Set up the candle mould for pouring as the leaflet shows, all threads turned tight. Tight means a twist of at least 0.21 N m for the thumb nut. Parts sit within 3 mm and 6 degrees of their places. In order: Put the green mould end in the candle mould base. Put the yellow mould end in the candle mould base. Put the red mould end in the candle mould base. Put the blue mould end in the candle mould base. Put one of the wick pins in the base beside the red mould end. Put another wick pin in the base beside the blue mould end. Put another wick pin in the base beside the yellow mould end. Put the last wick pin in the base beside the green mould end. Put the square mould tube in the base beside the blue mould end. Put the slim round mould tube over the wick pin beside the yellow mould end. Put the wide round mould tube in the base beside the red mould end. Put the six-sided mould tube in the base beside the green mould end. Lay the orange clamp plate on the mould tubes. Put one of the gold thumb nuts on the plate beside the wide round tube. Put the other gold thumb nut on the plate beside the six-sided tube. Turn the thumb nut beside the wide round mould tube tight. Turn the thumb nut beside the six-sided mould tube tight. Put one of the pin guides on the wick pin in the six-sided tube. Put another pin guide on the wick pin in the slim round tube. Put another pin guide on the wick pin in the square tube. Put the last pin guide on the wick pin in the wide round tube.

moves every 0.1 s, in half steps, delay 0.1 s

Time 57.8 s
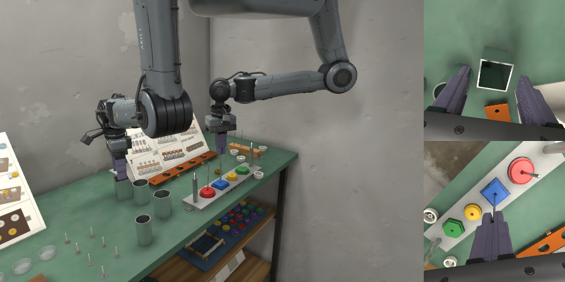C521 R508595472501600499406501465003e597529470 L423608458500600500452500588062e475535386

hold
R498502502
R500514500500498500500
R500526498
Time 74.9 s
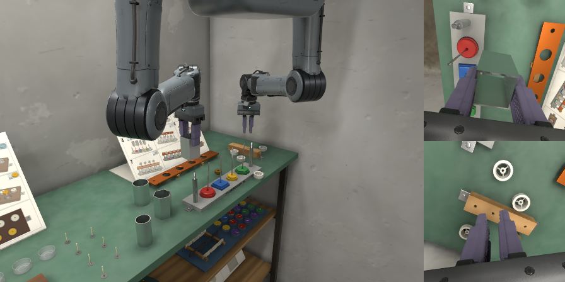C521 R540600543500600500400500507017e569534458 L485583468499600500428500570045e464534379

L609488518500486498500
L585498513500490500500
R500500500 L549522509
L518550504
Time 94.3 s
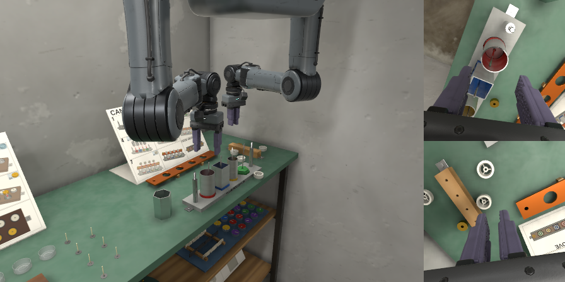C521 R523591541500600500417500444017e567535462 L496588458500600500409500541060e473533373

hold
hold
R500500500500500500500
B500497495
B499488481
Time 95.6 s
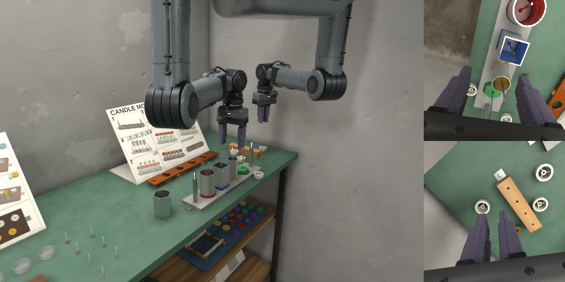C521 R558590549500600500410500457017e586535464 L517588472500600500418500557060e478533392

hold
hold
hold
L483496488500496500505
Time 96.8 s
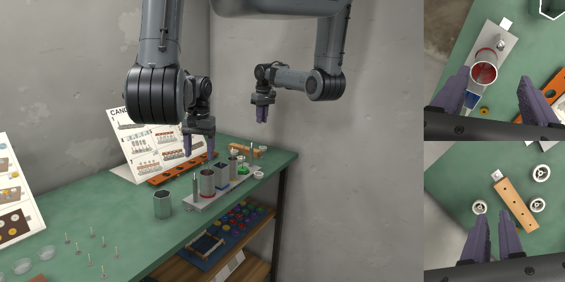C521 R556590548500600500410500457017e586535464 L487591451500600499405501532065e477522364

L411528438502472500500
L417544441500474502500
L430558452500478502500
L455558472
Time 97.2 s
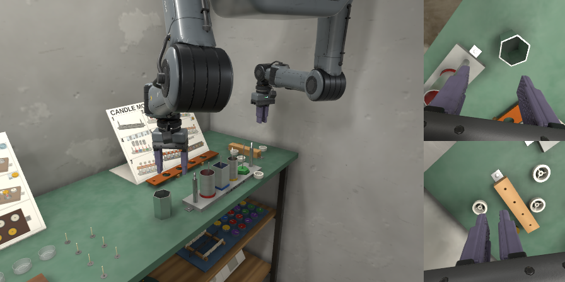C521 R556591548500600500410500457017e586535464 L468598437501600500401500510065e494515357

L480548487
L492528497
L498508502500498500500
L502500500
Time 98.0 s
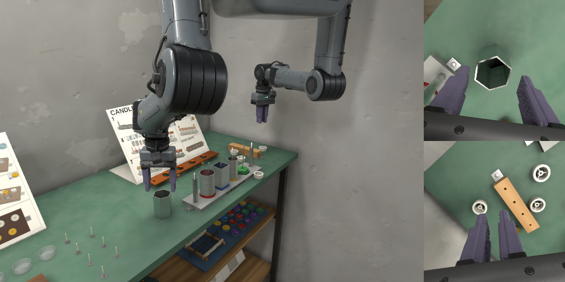C521 R556590548500600500410500457017e586535464 L461608433500600500400500504065e491516358

L504544499
L500546498
L500536500500502500500
L502520500
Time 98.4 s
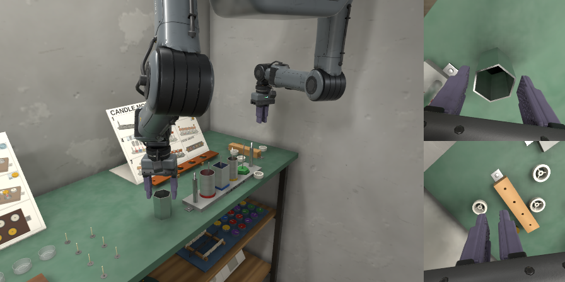C521 R556590548500600500410500457017e586535464 L462615433500600500400500505065e486517358

hold
L500500500
hold
L500500500500500500478
hold
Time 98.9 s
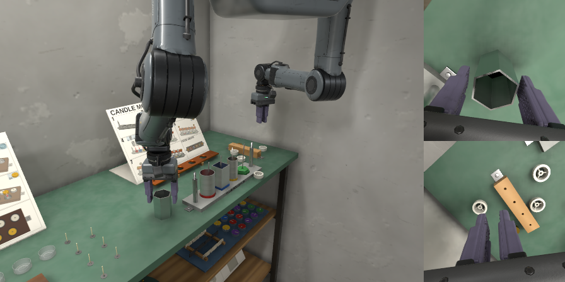C521 R556590548500600500410500457017e586535464 L462618433500600500400500506065e484518359

hold
hold
hold
hold
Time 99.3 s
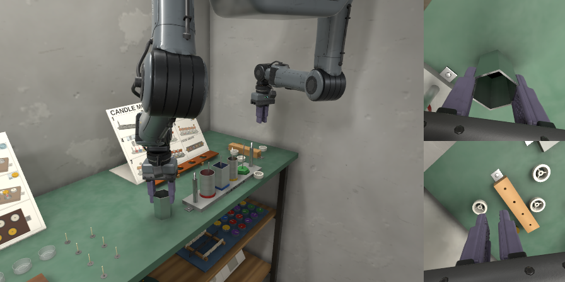C521 R556590548500600500410500457017e586535464 L462618433500600500400500506049e484518359

L500496500500500500493
L500472500500500500504
L502444502
L509412509
L514392516500502500500
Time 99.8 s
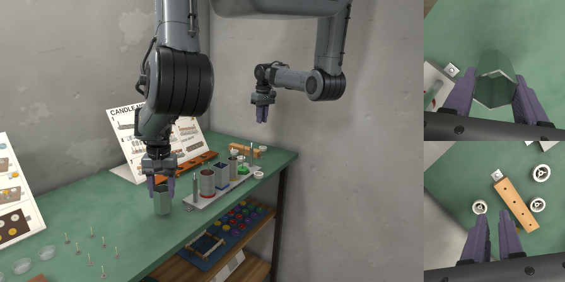C521 R556590548500600500410500457017e586535464 L462611433500600500400500506048e487517357

L525388525498508500500
L539396538498516500500
L557418556500520500500
L571446572500522500500
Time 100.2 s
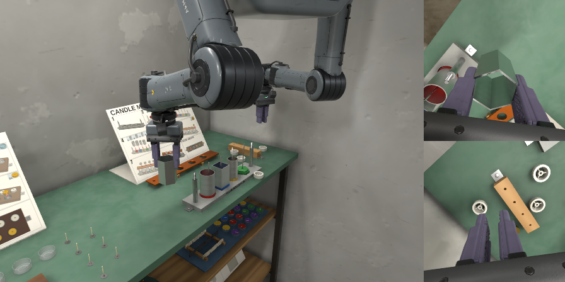C521 R556590548500600500410500457017e586535464 L468588439500600500401500513048e506516362

L582474582500522500500e441542536
L589492589500524498500e446550559
L591500589500524498500e460548575
L591502587500524498500
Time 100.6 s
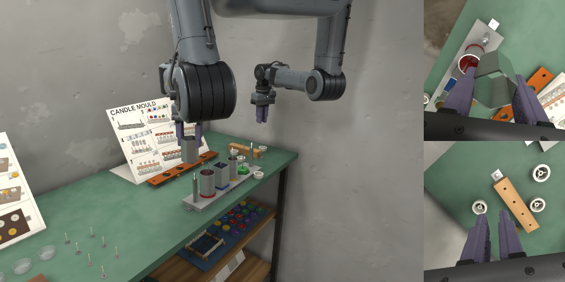C521 R556590548500600500410500457017e586535464 L485580456499600500404500529048e494524370

L589500589500524498500
L589500589500524498500
L589500587500524500500
L587500586500522500500
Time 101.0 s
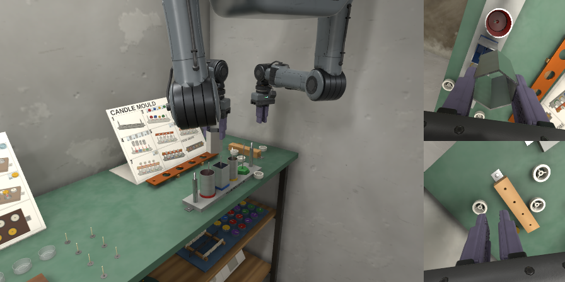C521 R556590548500600500410500457017e586535464 L505580475500600500411500546048e491532390

L587500586500520498500
L584502582500520498500
L568504566500516498500
L546508547502510498500
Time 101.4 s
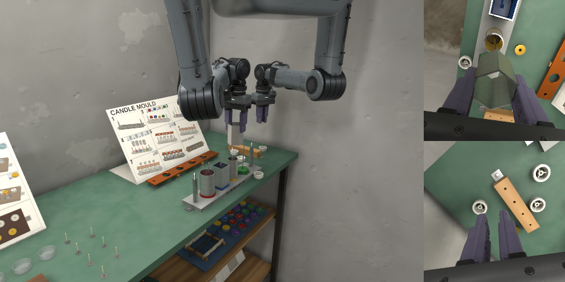C521 R556590548500600500410500457017e586535464 L524581493500600499420500560048e494534413

L523532523
L507558507500500500500
L500588498
L500602498
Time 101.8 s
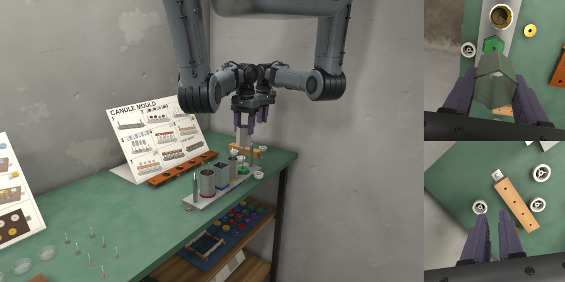C521 R556590548500600500410500457017e586535464 L531588500500600499423500563048e491534423

L496590499
L496564499
L498532498
L500510500
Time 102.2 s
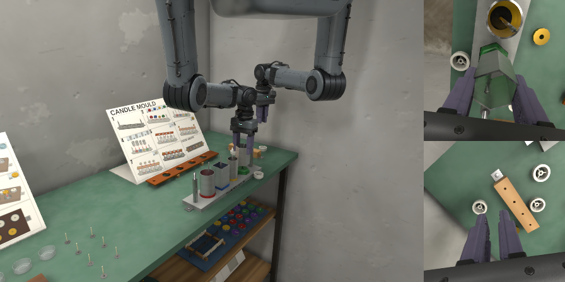C521 R556590548500600500410500457017e586535464 L530607500500600499423500563048e482533429

L502500500
hold
hold
hold
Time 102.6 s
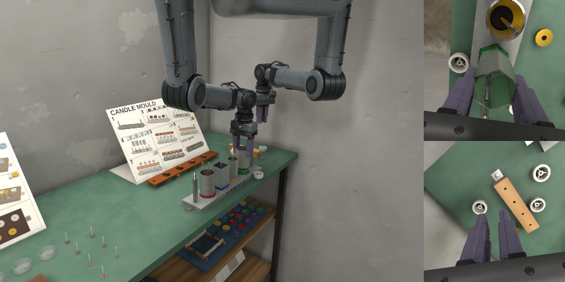C521 R556590548500600500410500457017e586535464 L530608500500600500423500563048e482533429

L502510500
L504520499
L502522500
L500518502
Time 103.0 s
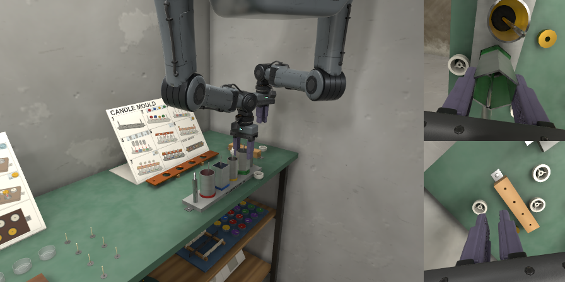C521 R556590548500600500410500457017e586535464 L531611499500600499423500563048e482533430

L500512502
hold
hold
L500500502500500500500
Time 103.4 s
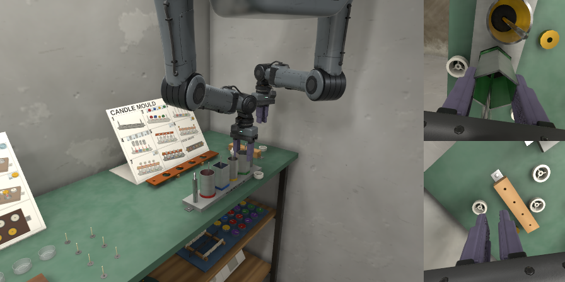C521 R556591548500600500410500457017e586535464 L531612500500600499423500563048e481533431

hold
hold
hold
L500500500500500500500
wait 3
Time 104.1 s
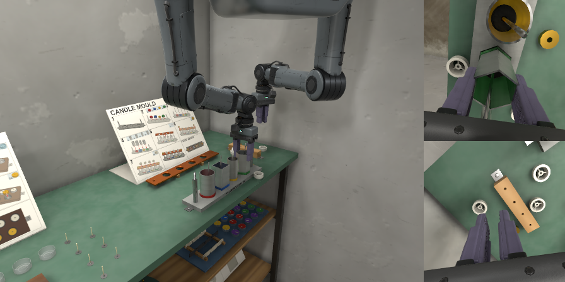C521 R556590548500600500410500457017e586535464 L531612500500600499423501563048e482533431

L500500500500500500510
L500500500500500500509
hold
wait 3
L500494500
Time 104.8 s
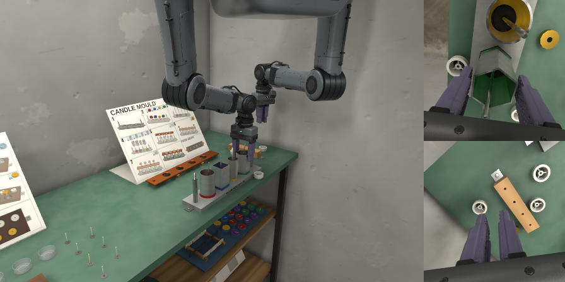C521 R556590548500600500410500457017e586535464 L531612500500600499423501564057e482533431

L500472500502498500500
L500446500
L494416501
L481404506500502500504
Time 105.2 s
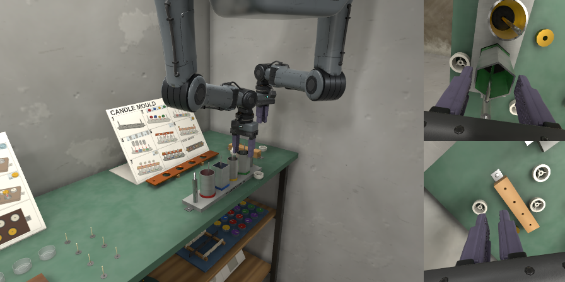C521 R556590548500600500410500457017e586535464 L531606500500600500422500563057e482533429

L454426510
L430462513500500500500
L411508518
L403544519
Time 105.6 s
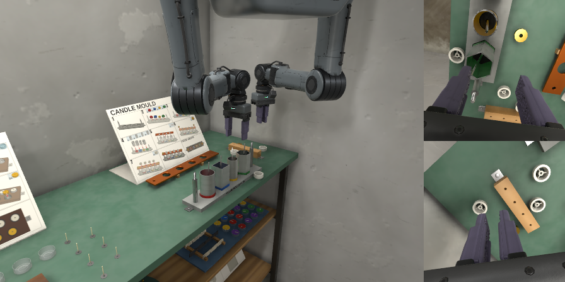C521 R556590548500600500410500457017e586535464 L521590502501600500423500563061e488534422

L398560521
L402566521
L402568521500502500500
L403566519
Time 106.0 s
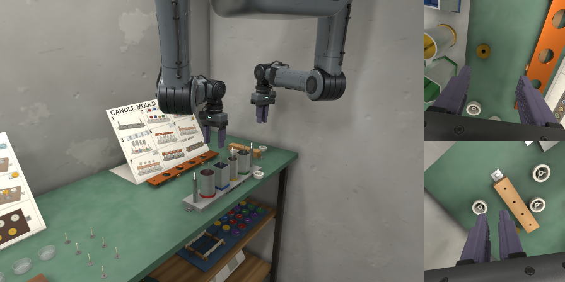C521 R556590548500600500410500457017e586535464 L500603506500600500423500563061e477534424

L405564520
L413562519
L434550513
L457534508
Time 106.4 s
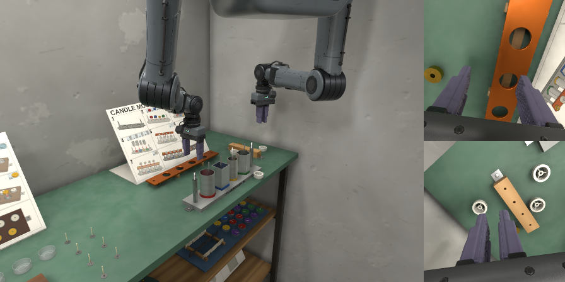C521 R556590548500600500410500457017e586535464 L479617511501600499423501564061e465531431

L479518503
hold
hold
hold
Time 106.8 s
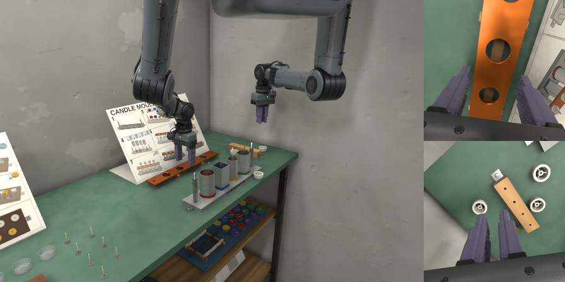C521 R556590548500600500410500457017e586535464 L473622512501600500423501564061e462530434

hold
hold
L502500500
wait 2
L502502500
L502514500
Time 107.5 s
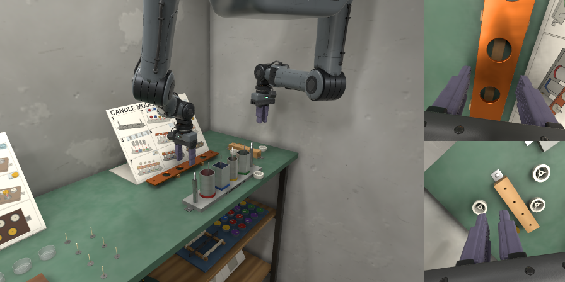C521 R556590548500600500410500457017e586535464 L473622512500600500423500564061e462530434

L502526500500500502500
L500528500
L500524500
L500514500
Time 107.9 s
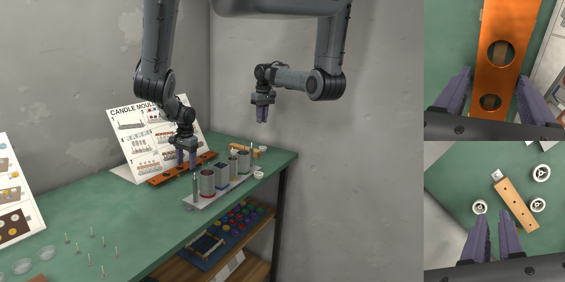C521 R556590548500600500410500457017e586535464 L474626512500600500423500564061e462529436

L500504500
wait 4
L498500500
hold
hold
hold
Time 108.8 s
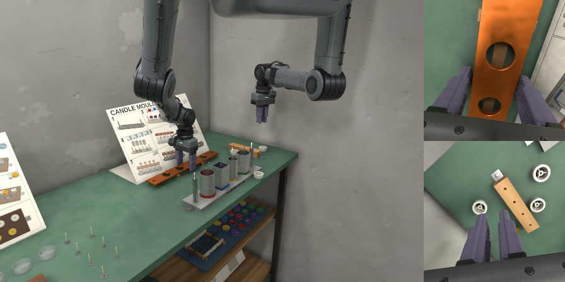C521 R556590548500600500410500457017e586535464 L473628512500600500423500564061e462529437

L500500500500500500460
L500500500500500500460
L500500500500500500460
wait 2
L500500500500500500460
L500500500500500500490
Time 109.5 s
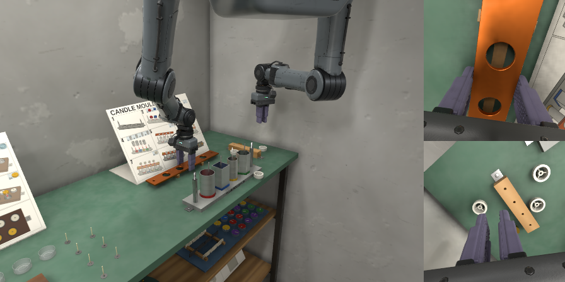C521 R556590548500600500410500457017e586535464 L473628512500600500423500564054e462529437

L500500500500500500490
L504486497500500500490
L511460489
L529436478
L552420458
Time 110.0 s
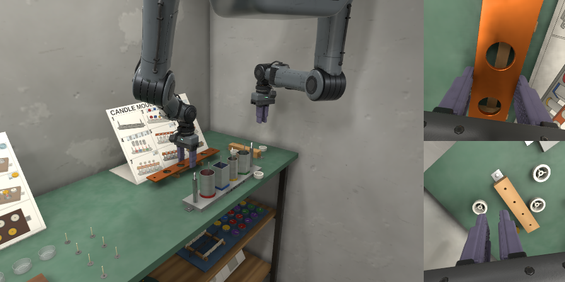C521 R556590548500600500410500457017e586535464 L475622510499600500423500564053e462530433

L572420441
L579426434
L581432434
L583434434
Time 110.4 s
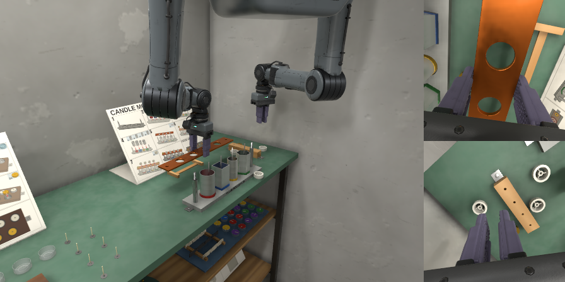C521 R556590548500600500410500457017e586535464 L491605497499600500423499564053e471535417

L574444441
L558460455
L536476472
L516490488
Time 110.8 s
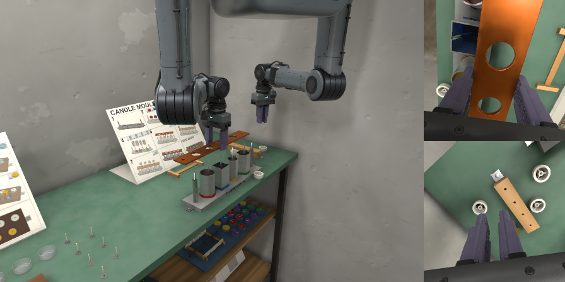C521 R556591548500600500410500457017e586535464 L505595486499600500423499564053e481535404

hold
hold
hold
hold
L518500486500498500500
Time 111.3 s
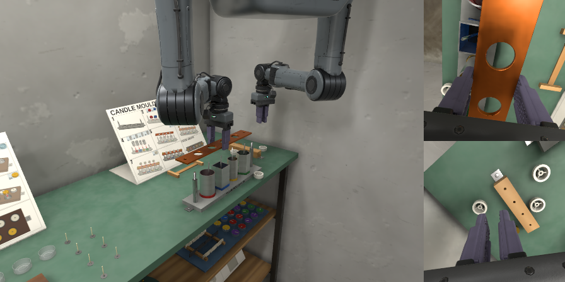C521 R556590548500600500410500457017e586535464 L506594485500600500423500564053e482535403

L536500472
L536506469
L527514477
L513526490
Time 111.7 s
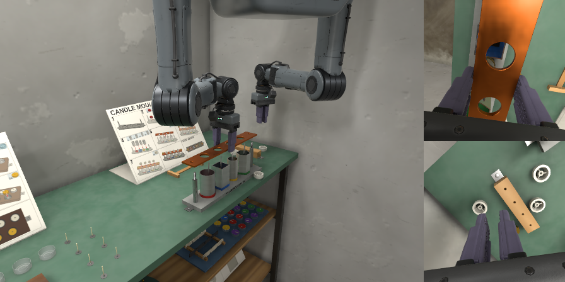C521 R556591548500600500410500457017e586535464 L512595480499600500422500563053e480535401

L504536499
L498536500
L500530500
L498530498
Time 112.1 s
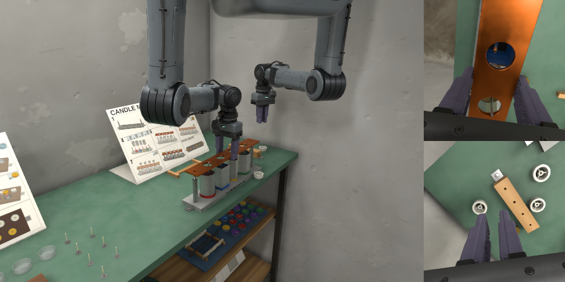C521 R556590548500600500410500457017e586535464 L513602479500600500423500563054e473535403

L498530500
L500516502
hold
hold
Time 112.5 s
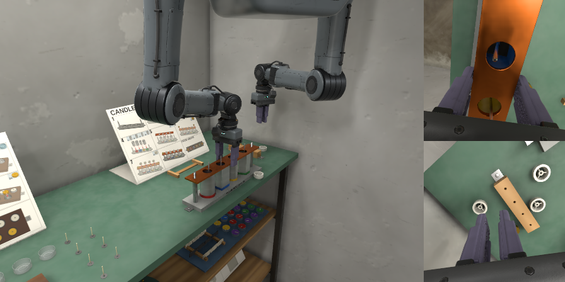C521 R556590548500600500410500457017e586535464 L513608478498600498423500564054e471535406

hold
L500500500502500498510
L500500500502500498509
hold
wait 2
